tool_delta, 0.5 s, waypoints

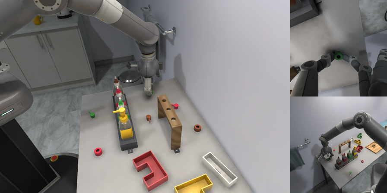R -13 553 736, 0 100 0, 16 0 99, 21, tips 0 -23 175, 30 122 160, 0 21 178, -30 122 160. Base. Camera 578, -4 63 78, 100 7 0

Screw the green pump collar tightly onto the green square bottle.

R500500480500500500484t500527487i500488510m500459477r500485511 B500500500
